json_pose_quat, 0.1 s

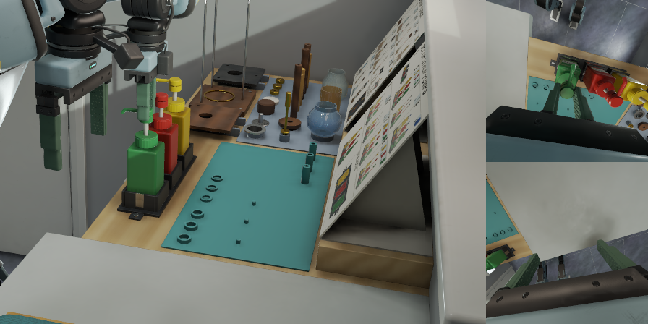R 443 -263 309, 0 0 -100, 0 -100 0, 110. L 362 142 193, 1 0 -100, -11 99 0, 25. Base. Camera 887 -1062 717, -24 87 -43, 95 30 6
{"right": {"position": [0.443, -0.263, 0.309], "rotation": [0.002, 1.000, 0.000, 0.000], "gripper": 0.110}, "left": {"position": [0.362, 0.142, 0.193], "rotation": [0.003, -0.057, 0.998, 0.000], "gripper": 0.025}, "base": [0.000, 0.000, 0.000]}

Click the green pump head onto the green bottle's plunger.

{"right": {"position": [0.443, -0.263, 0.308]}, "left": {"position": [0.362, 0.143, 0.185], "rotation": [-0.003, -0.057, 0.998, 0.000], "gripper": 0.015}}
